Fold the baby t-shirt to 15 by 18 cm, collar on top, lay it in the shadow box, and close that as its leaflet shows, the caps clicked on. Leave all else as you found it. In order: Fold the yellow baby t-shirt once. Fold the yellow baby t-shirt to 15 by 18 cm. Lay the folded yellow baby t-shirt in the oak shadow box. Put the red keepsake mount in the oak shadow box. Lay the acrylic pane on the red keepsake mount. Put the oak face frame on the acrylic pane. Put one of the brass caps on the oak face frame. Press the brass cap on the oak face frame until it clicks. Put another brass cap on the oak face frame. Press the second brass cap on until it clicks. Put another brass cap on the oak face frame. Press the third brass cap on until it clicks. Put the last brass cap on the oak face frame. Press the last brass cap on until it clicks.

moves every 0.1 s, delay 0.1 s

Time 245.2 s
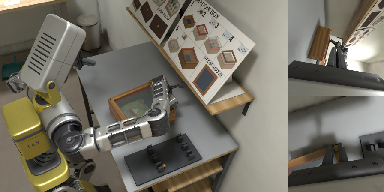C546 R543759481539590517540500408025e514691402 L434747551596503471503400499004e336749511

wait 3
R500500500
hold
hold
R498490499
R495481497
R491483493499500502500
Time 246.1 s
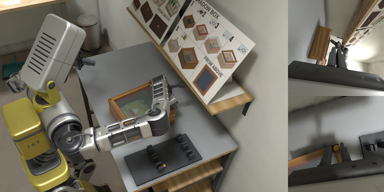C546 R542756481539590517540500408024e514689401 L434747551596503471503400499004e336749511

R490491488498500504503
R491498479497500505500
R493502472497500506500
R495504464497500506500
R495505458497500506500
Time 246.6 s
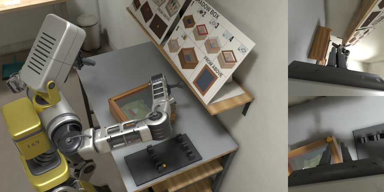C546 R537753470531594514540500408027e516687390 L434747551596503471503400499004e336749511

R496505454497500506500
R497506453497500507503
R497506454497500507500
R496507455497500506500e495502462
R495508458497500506500e494503467
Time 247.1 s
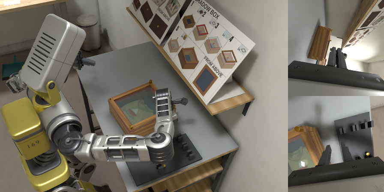C546 R534756444520598509540500409030e515689367 L434747551596503471503400499004e336749511

R494509462497500506500e493504469
R494511464497500506500
R494513466497500506500
R493517466497500506500
R493519467497500506500
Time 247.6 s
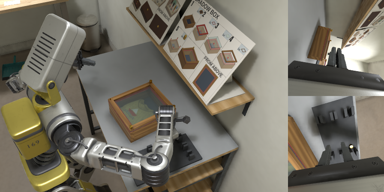C546 R531762424508600504541501409030e510693351 L434747551596503471503400499004e336748511

R493518471497500505500
R494516476498500504500
R496511483498500503500
R498508489
R499504494499501501500
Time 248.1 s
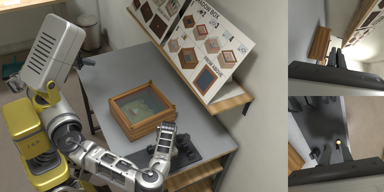C546 R527771411501600500541500409030e506697344 L434747551596503471503400499004e336748511

hold
R500500500500500500500
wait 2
R501503500
R501507500
R500512500
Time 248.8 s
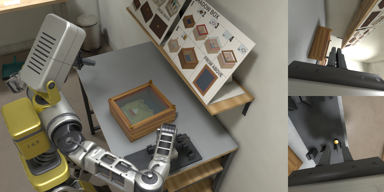C546 R527772410500600500540500408030e506697344 L434747551596503471503400499004e336748511

R500515500500500500497
R500516500
R500515500
R500513500
R500511500
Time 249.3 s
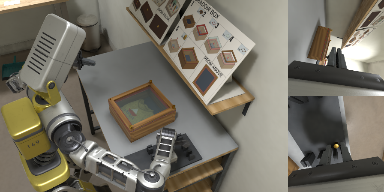C546 R527780410500600500540500408027e508700345 L434747551596503471503400499004e336748511

R500509500
R500506500
hold
hold
R500500500
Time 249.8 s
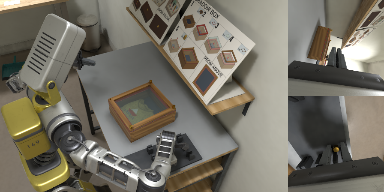C546 R527784410500600500540500408027e508701346 L434747551596503471503400499004e336748511

hold
R500500500500500500473
hold
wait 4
R501491500
R501481501
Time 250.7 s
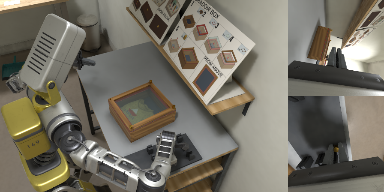C546 R527783410500600500540500408015e508700346 L434747551596503471503400499004e336748511

R501471501e497489496
R501463501
R499464504500499500500
R495470509500498500500
R488475518500498500500
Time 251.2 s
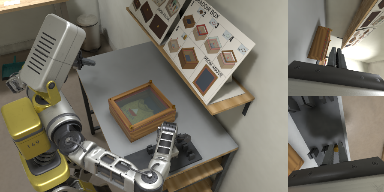C546 R527766411500600500541500409015e506695344 L434747551596503471503400499004e336748511

R482478527500498500500
R477482534500497500500e511486527
R475485537500497501500e512485533
R475489536500497501500e511489535
R476493533500497500500e509491534
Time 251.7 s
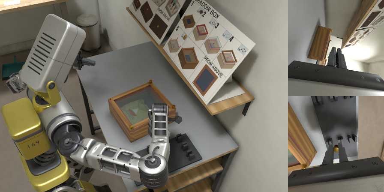C546 R516755428500600500546500411015e512688359 L434746551596503471503400499004e336748511

R476495531500498500500e507493532
R475495531501498500500e505493532
R475496531501497500500e503492534
R474496531500497500500
R474497531500497500500
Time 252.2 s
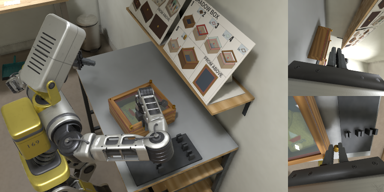C546 R503753446500600500550500413015e515684378 L434747551596503471503400499004e336748511

R473499530500497501500
R473499530500498501500
R474499530501498500500
R474500530501497500500e491496537
R474500530500497500500
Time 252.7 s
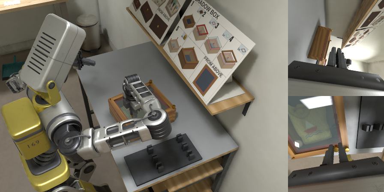C546 R488752463500600500554500416015e513683399 L434747551596504471503400499004e336748511

R473500530500497500500
R473501530501497500500
R473502530501497500500
R473502529500497500500
R474502529500497500500
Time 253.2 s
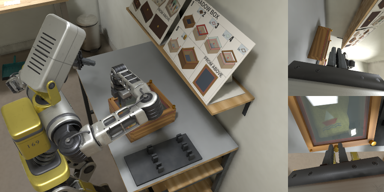C546 R473753480500600500559500419015e505684419 L434747551596504471503400499004e336748511

R475502529501497500500
R478504525
R482505521500498500500e483504521
R488505515e487502515
R492505510
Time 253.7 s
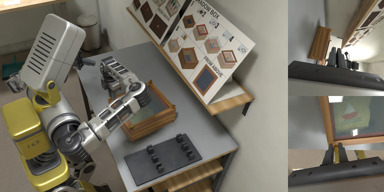C546 R462755494500600500563499422015e496686433 L434747551596504471503400499004e336748511

R496504505
hold
hold
hold
R500500500
R500502500
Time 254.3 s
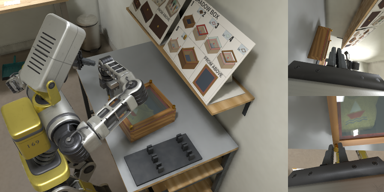C546 R460756496500600500563500422015e495687434 L434747551596503471503400499004e336748511

R500503500
R500504500
R500505500
R500505500
R501504500
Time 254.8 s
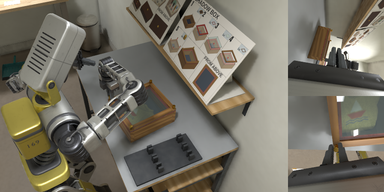C546 R460758496500600500563500422015e495688435 L434747551596503471503400499004e336748511

R501504500
R500503500
R500503500
R500503500
R500503500
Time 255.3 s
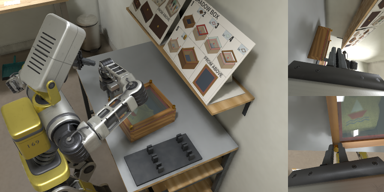C546 R460760496500600500563500422015e495689435 L434747551596503471503400499004e336748511

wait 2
R500501500
R500501500500500500510
hold
R500500500
hold
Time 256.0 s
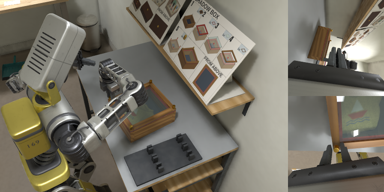C546 R460760496500600500563500422025e495689435 L434747551596503471503400499004e336748511

hold
R500499500
R499498500
R499495499
R498492499
R498491498
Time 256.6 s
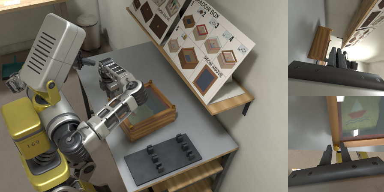C546 R460758496500600500563500422025e495688434 L434747551596503471503400499004e336748511

R498493498
R499496499
R500499500
hold
R500500500500500500489
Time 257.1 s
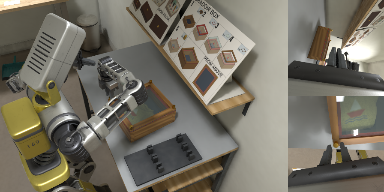C546 R459756495500600500563500422025e495687434 L434747551596503471503400499004e336748511

hold
R500500500500500500487
hold
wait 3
R500502500
R500504500
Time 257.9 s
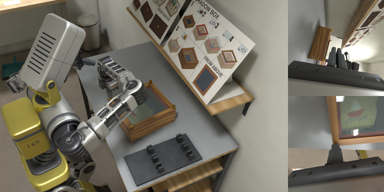C546 R460756495500600500563500422000e495687434 L434747551596503471503400499004e336748511

R500504500
R500504500
R500506500
R500507500
R500507500
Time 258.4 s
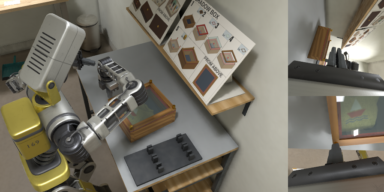C546 R460757495500600500563500422000e495687434 L434746551596503471503400499004e336748511

hold
hold
R500508500
R500509500
R500511500
R500512500
R500513500
R500515500
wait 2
R500511500
R500506500
R500502500
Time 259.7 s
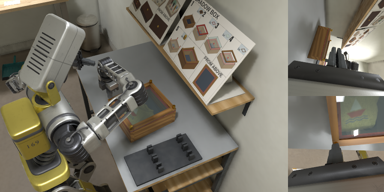C546 R460757495500600500563500422000e495688434 L434747551596503471503400499004e336748511

R500499500500500500524
R500498501
R500498501
hold
hold
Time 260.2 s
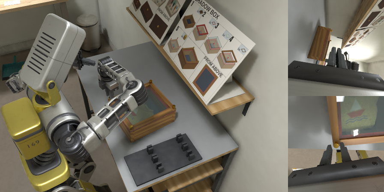C546 R460756495500600500563500422024e495687434 L434746551596503471503400499004e336748511

R500503500
R500507500
R500509500
R500508500
R500505499
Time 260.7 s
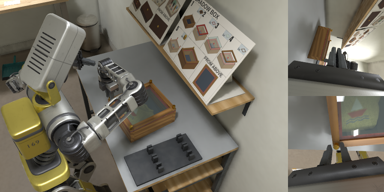C546 R459760495500600500563500422024e495689435 L434747551596504471503400499004e336748511

hold
hold
hold
R500500500500500501476
hold
hold
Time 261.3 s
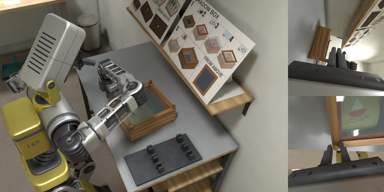C546 R459760495500600500563500422015e495689434 L434747551596503471503400499004e336748511

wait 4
R500499501
R500498501
hold
hold
R500499499
R500500499500500500511
hold
hold
hold
